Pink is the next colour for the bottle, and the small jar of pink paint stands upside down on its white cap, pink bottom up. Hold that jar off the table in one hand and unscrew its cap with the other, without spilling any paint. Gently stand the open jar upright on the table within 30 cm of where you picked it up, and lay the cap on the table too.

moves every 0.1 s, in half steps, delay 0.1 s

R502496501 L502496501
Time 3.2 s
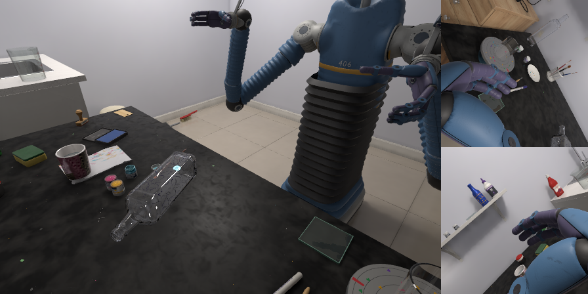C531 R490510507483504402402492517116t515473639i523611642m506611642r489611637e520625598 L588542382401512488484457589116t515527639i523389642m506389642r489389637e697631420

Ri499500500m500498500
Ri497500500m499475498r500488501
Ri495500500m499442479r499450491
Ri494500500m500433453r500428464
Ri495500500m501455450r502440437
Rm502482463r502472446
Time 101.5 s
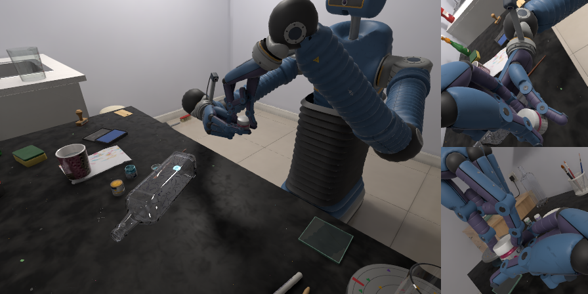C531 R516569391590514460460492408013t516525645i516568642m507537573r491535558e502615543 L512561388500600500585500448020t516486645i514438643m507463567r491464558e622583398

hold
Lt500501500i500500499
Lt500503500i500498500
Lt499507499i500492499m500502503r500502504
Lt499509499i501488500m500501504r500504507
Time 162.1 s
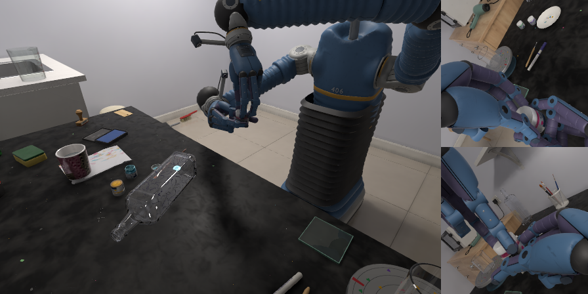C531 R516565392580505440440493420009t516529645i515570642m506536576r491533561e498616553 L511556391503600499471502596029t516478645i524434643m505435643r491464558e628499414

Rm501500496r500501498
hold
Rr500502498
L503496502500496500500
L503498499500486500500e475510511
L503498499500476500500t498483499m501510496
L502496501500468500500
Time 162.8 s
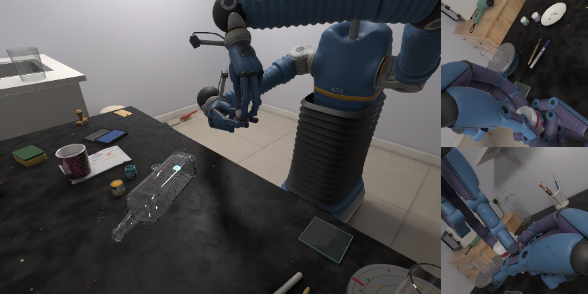C531 R517565392580505440440493420009t516529645i514570642m506536575r491536558e498616553 L511556391503600499464502593029t515478645i524435643m505435643r491464558e627499415

L503498499498466499500
L503498499498468499500
L503496499500474500500t504483500
L504496500500486500500
hold
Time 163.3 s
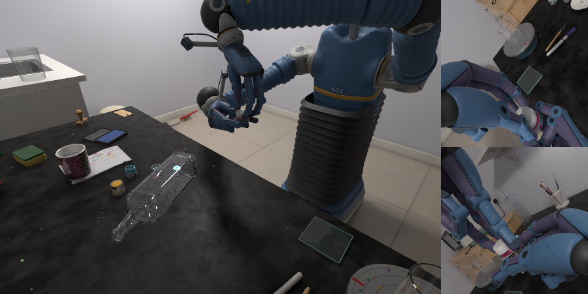C531 R517565392580505440440493420009t516529645i514570642m506536575r491536558e498616553 L511557391504600500440502580029t513479644i524435643m506434643r491464558e620502418

hold
hold
L503498499500484500500e472516514
Rt498514499i502482495m500500496 L503498499501466498500
L501500498501452498500e442510550
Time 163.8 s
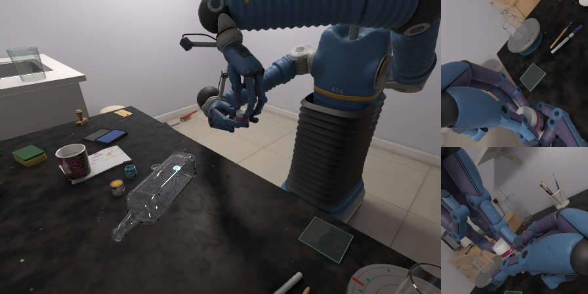C531 R517565392580505440440493420009t516529645i514570642m506536575r491536558e498616553 L511557391504600500434502575029t514479644i524435643m506434643r491464558e618502419

L501498498501444498500e432488584
L502492501500444500500e429488593
L504494500499454502500t503482500e437500579
R503496499t501513498m501500496 L505498498499470502500e456512549
L505498498499486502500
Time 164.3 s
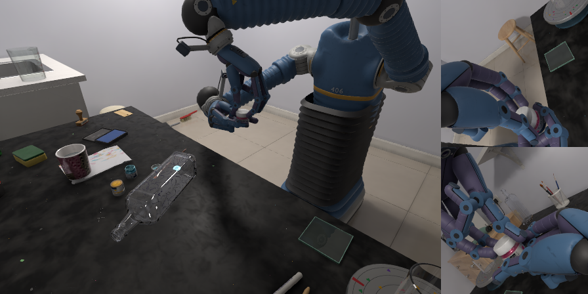C531 R517565392580505440441493420008t515530646i515570642m506536574r491536558e498616553 L511557390503600503408502538029t514479644i524435642m506434643r491464558e605498438

Lt501491500i499505498m500505498
Lt499500500i500501500m500499500
Li500499500
Lt499501500m500499500
Li500499500
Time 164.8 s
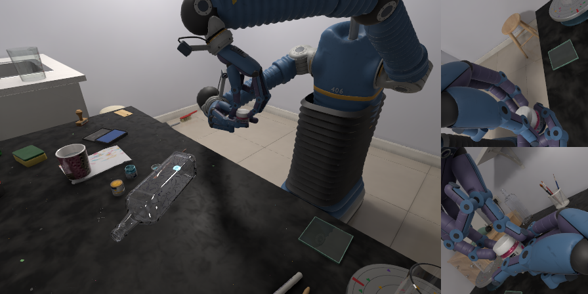C531 R517565392580505440440493420010t515528645i515570642m506537573r491536558e498616553 L511557390503600503406502535033t514481644i524434643m506433643r491464558e604498440

Lt500501500i500499500m500499500
Lt500505500i500495500m500496500r500500501
Lt501510499i499492499m500493499r500502506
Lt501511499i499494499r500504508
Lt501506500m500497500r500503508
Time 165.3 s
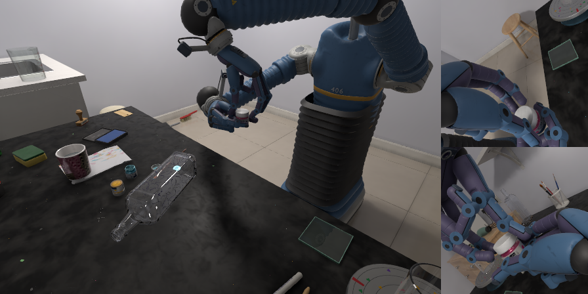C531 R516564392580505440440493420010t516529645i515570642m506537573r491536558e498615553 L511557390503600503406502535046t514488644i524427642m506427642r491466562e604498440

Lt500502500r500502506
Lt500499500r500501504
L504494500499512502500m500501500
L506492501498532508500t500499500r500500501e528486474
L508492502497558510500e559480444
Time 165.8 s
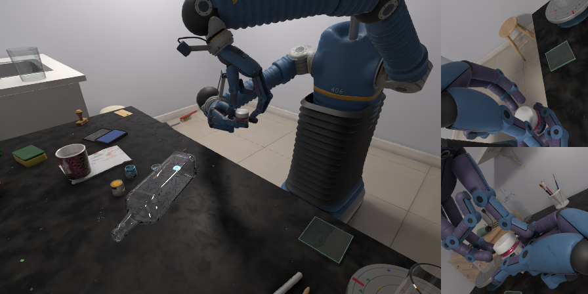C531 R516565391580505440440493420010t516529645i515570642m506537573r491536558e498616553 L511557390502600502409501541051t515492644i523426642m506426643r491469570e605497440

L509492500499584506500r500500501e576492419
L506496501501598503500e582510406
R503498499 L503494502499602502500e584514412
L503494502498604503500e586522413
L505494503498606503500
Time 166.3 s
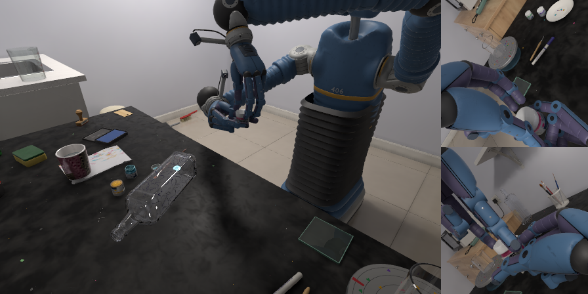C531 R517565391580505440440493420010t516529645i515570642m506537573r491536558e498616553 L511556391500600501468499595050t515491644i523426642m506426642r491469571e627492420

L507496499501604503500
L507496499501604503500e578534431
R502496501 L505498498501604503500
L505498498501604503500e562562434
L504502497501600503500
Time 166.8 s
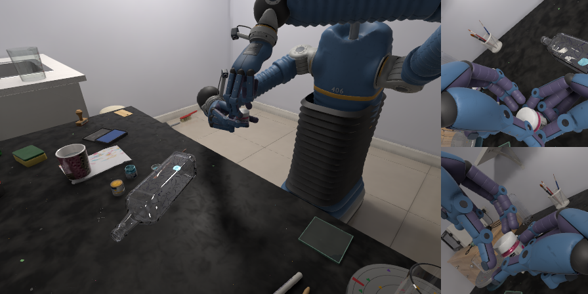C531 R517564392580505440440493420010t516529645i515570642m506537573r491536558e498615553 L512555391499600500561500579050t515491644i523426642m506426642r491469571e650498401

L504500497501594503500e529578448
L504500497501590503500
L503500499501588503500e496584463
L501502498502586501500
L498500499502588501500
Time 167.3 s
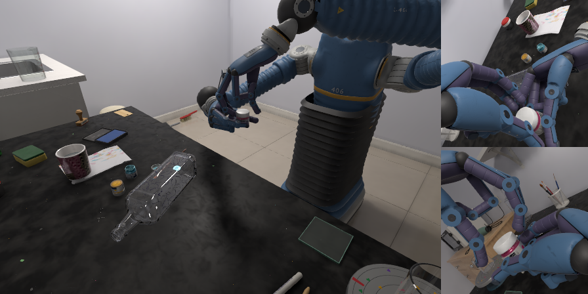C531 R517565391580505440440493420010t516529645i515570642m506537573r491536558e498616553 L513555390498600499600502506050t515491644i523426642m506426642r491469571e659516388

L498502499502590501500e442580493
L499504502501584498500
L498502503501570498500
L498500503503548499500e444530514
L501500503503524499500
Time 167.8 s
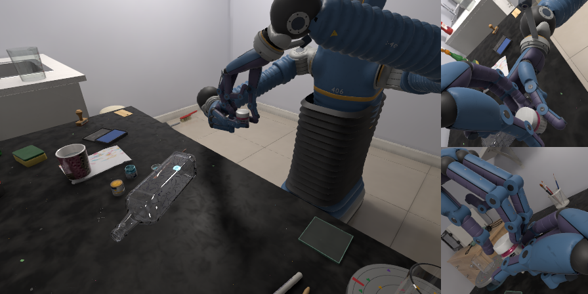C531 R517565391580505440440493420010t516529645i515570642m506537573r491536558e498616553 L512556389498600500579502438050t515491644i523426642m506426642r491469571e649533386

R503496502
hold
hold
hold
L501496503
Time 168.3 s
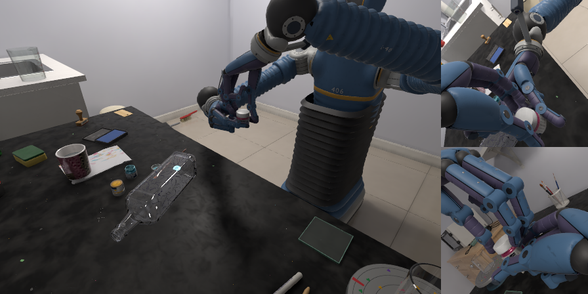C531 R517565391580505440440493420010t516529645i515570642m506537573r491536558e498616553 L512556389498600501575502434050t515491644i523426642m506426642r491469571e646534387

hold
R501496503 L501496503
R501496503
L501496503
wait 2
L500496500499500497500
L500498500t500499500m500502499
L500498500499500497500t500495500i500504500m500506499
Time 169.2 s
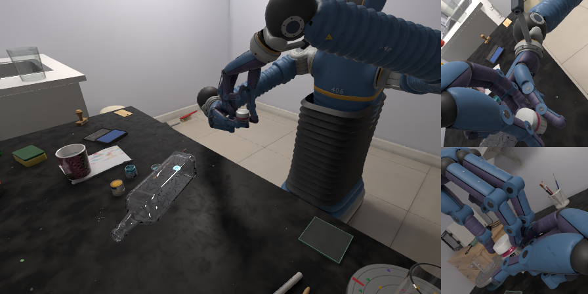C531 R517565391580505440440493420010t516529645i515570642m506537573r491536558e498616553 L512556389499600501575501434050t515491644i523426642m506426642r491469571e645534388

Lm500505500
Lt500495500i500504500m500504500
Lt500495500i500504500m500504500
Lt500495500i500504500m500505500
Lt500499500i500504500m500505500
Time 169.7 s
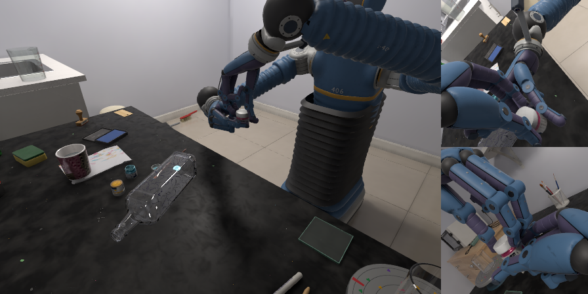C531 R517565391580505440440493420010t516529645i515570642m506537573r491536558e498616553 L512557389500600501575500434037t515484644i523431642m506433642r491469571e644534388

Lt500501500i500504500m500499500
Lt500499500i500499500m500501500
Lt500492501i500501500m500503499r500500499
Lt500486501i499503499m500506498r500500496
Lt500490500m500505498
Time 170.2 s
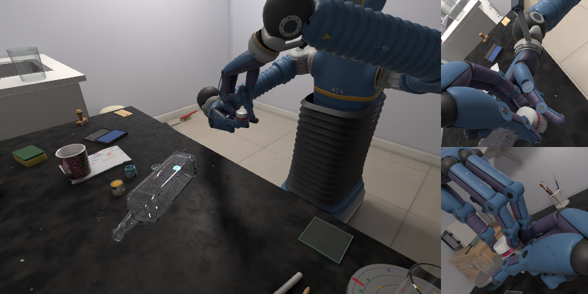C531 R517565391580505440440493420010t516529645i515570642m506537573r491536558e498616553 L512557389500600501575500434033t515482645i524433642m506435642r491469571e644534388

Lt500491500m500506498r500500496
Lt501490501i500505499r500499496
L501496503500498500500t501489501
L501496503500482500500i500504499r500499496
L503496504500462500500r500499497
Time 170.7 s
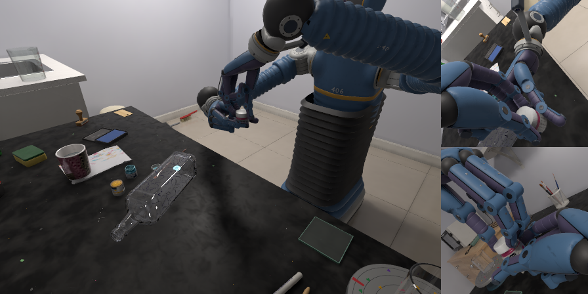C531 R517565391580505440440493420010t516529645i515570642m506537573r491536558e498616553 L512557389500600501575500434030t515480645i524434642m507435642r491468564e644534388

L503496504500438500500e539472492
L503496504498420499500r500499497
L503494504498412499500t501488500i499504499m499507497r500499497e540438506
L502496505499412502500t501485500i499506498m499508497r500498498
L502496505499412502500t501484500
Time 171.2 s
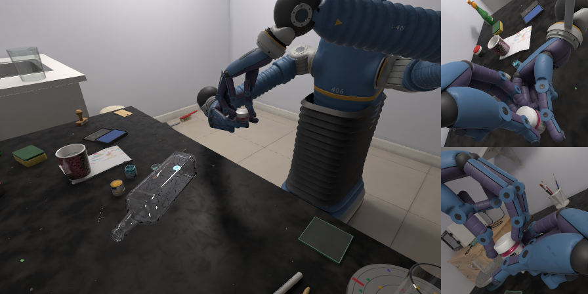C531 R517565391580505440440493420009t516529645i515570642m506537573r491536558e498616553 L512556389502600501599498487030t515480645i524434642m506435642r491466559e655523387

L500498504500410500500m500508497r500498499e492428535
L499498506498410499500t502485500
R501494503 L499494506498408499500e457432552
L498496503498406499500
L498496503497406498500e427456560
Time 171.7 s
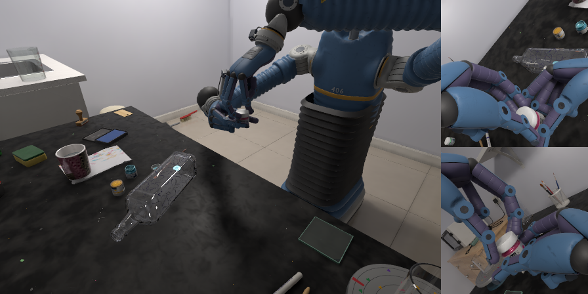C531 R517565391580505440441493420009t516529645i515570642m506537573r491536558e498616553 L512556390501600502576498565030t514480645i524435642m506435642r491464557e655503397

L498496503497406496500
Rt501513499i502482495m500500496 L498496503499408497500e410480562
L498496503499408497500
R503494502 L500496504497406496500e402506560
Rt500513499m501500496 L501498503497406496500
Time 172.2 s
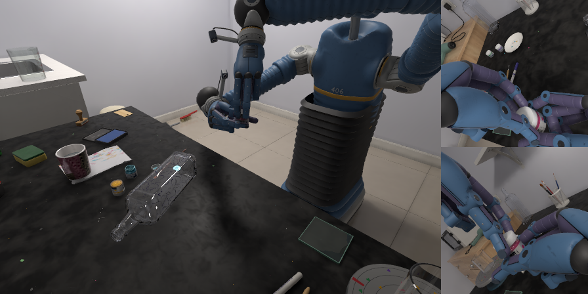C531 R517565391580505440441493420009t517530645i515571642m506537571r491536558e498616553 L511556390500600502501498600030t515480645i524435642m506436642r491464557e637493412

L499498502499406497500e403534551
L500498500502406497500
L502498501502408497500e406554546
L502500501500420496500e418540557
L503498504500440496500e426516571
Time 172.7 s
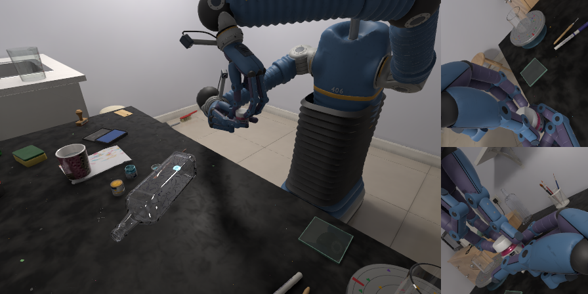C531 R517565391580505440441493420008t517531645i515571642m507537570r491536558e498616553 L511556390499600502424499565030t515480645i524435642m506436642r491464557e616499424

L503494504501464498500e447508557
Lt502486500m500507497
Lt501494500i499502499m500503499
Rt498512499m500500497 Lt500501500i500499500m500500501
Lm500499500
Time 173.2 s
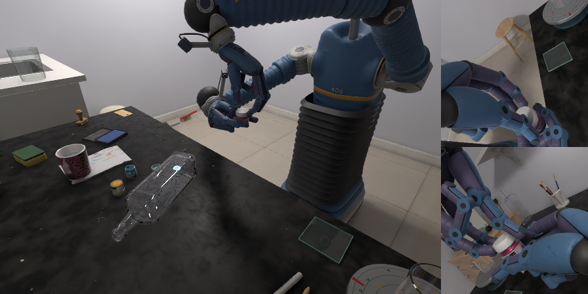C531 R517565392580505440440493420009t517530645i515570642m507537570r491536558e498616553 L511556390500600502408500540030t515480645i524435642m506435642r491464557e608498434

L503496504t500501500
R503494502 Li500499500m500499499
Lt500501500i500498500m500498500
Lt500506500i500494500m500494500r500501502
Lt500510499i500492500m500492500r500502506
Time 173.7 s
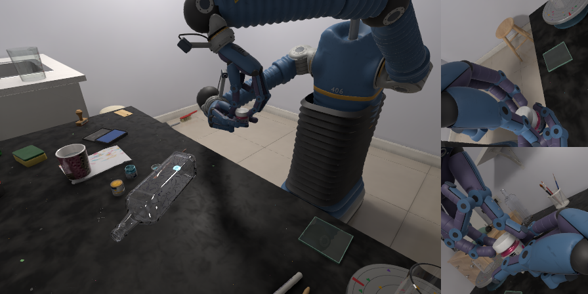C531 R517565392580505440440493420008t516530645i515570642m506537569r491536558e498616553 L511556390501600502408500540035t515482644i524432642m506433642r491464557e607499434

Lt500508500i500495501m500494500r500502506
Lt500504500m500498500r500502507
Lr500502506
Lr500502506
L504496500500516500500e502514488
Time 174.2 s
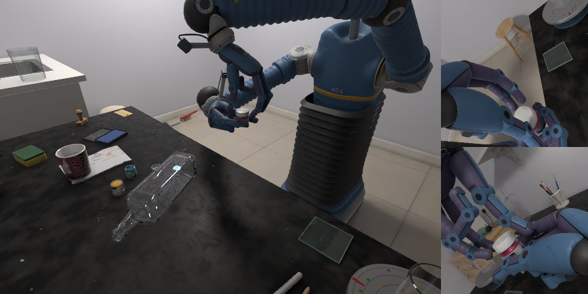C531 R517565392580505440440493420008t516530645i515570642m506537569r491536558e498616553 L511556390501600502408500540051t515492644i524426643m506426642r491467567e607499434

L504496500499540502500e521502471
L507494499501572503500e549488454
L506492501501598503500
L506496501501612503500e586488429
L505492503501616503500
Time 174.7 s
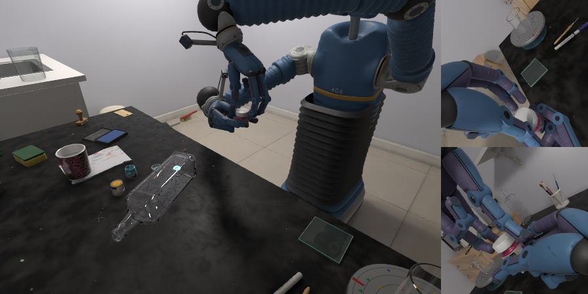C531 R517565392580505440440493420008t516530645i515570642m506537569r491536558e498616553 L511556390501600502438499579051t515492644i524426643m506426642r491468570e620493426

L506496501501616503500
R503498499 L506496501501616503500e591516427
L505498498503616504500
L505496498503616504500e581554422
L506498497503610504500
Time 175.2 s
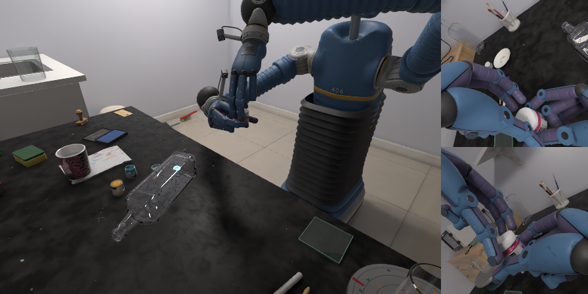C531 R517565392580505440440493420008t516530645i515570642m506537569r491536558e498616553 L512555391502600501540498592051t515492644i524426643m506426642r491468570e646494406

L505496498503600504500e544574438
L504500497503594502500
L502498497503592502500
R501496503 L502500497503590502500e489594462
L501500498503588502500
